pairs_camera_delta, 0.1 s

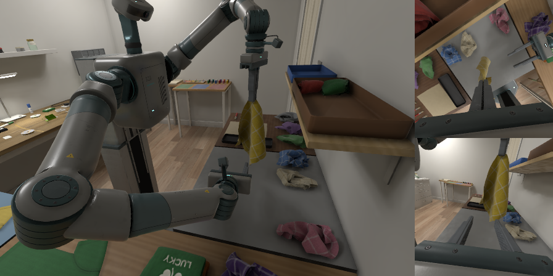R 108 102 740, 28 -23 93, 96 8 -27, 63. L 177 -158 777, 5 88 46, -62 39 -68, 2. Camera 1377, -5 -89 -46

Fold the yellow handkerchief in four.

R: position x=+1 y=-13 z=+7 rotation rx=-0.4 ry=+0.0 rz=+0.1 | L: position x=+2 y=+0 z=+0 rotation rx=-0.4 ry=-7.8 rz=-4.6 grip=+1
